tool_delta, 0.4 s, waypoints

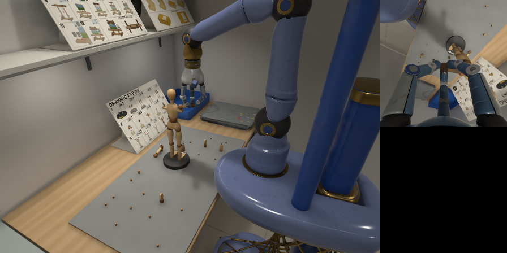R 1 376 833, -2 100 1, -90 -2 44, 15, tips 0 -15 146, 14 8 146, -13 8 147. Base. Camera 1514, -1 50 87, 100 3 0

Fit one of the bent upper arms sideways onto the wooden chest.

R500499504500500500485t501505498i493496496m507496496
